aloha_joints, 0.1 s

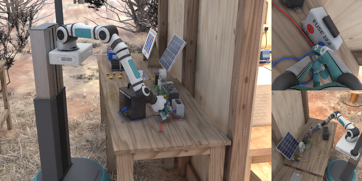R joints 27 78 69 87 45 -34, 755 -155 45, 63 47 -62, 47 -86 -18, 30, tips 0 32 91, 1 -10 145, -5 8 145, -16 22 108, 18 6 106. Torso joints 872. Base. Camera 885 -2179 897, -16 93 -33, 99 17 -1
[0.470, 1.368, 1.211, 1.524, 0.784, -0.602, 0.19, 0.000, 0.032, 0.091, 0.001, -0.010, 0.145, -0.005, 0.008, 0.145, -0.016, 0.022, 0.108, 0.018, 0.006, 0.106, 0.872, 0.000, 0.000, 0.000]

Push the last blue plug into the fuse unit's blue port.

[0.474, 1.366, 1.230, 1.544, 0.789, -0.633, 0.18, 0.000, 0.028, 0.101, 0.010, 0.000, 0.149, 0.009, 0.006, 0.149, -0.016, 0.022, 0.108, 0.023, 0.008, 0.091, 0.872, 0.000, 0.000, 0.000]
